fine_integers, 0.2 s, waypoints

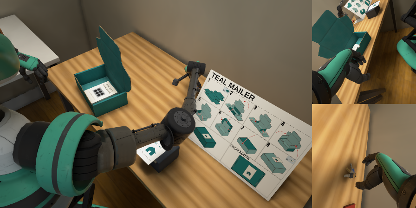R 707 -461 69, 27 -38 -88, 84 54 2, 69, tips 15 5 125, 24 89 125, 6 89 125, -10 40 66, -21 39 59. L 466 237 137, 0 -2 -100, -14 99 -2, 37, tips 15 -21 124, 21 -73 125, 4 -73 125, -13 -73 122, -28 -75 109. Base. Camera -212 -456 848, 67 14 -73, 21 -98 0
70680,-46102,6901,12931,23596,-2957,6903,1536,470,12469,2367,8870,12534,619,8875,12515,-1020,4006,6589,-2098,3872,5926,46639,23675,13718,2218,-31293,333,3747,1528,-2051,12431,2092,-7294,12510,445,-7303,12513,-1254,-7336,12192,-2789,-7508,10938,0,0,0

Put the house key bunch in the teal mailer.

71096,-46529,4246,12936,23599,-2953,6933,1519,445,12472,2364,8908,12530,621,8862,12513,-1033,4019,6590,-2060,3876,5916,46613,23644,13729,2268,-31283,498,3729,1495,-2023,12431,2086,-7321,12513,443,-7328,12512,-1255,-7330,12192,-2787,-7492,10938,-3,-31,5
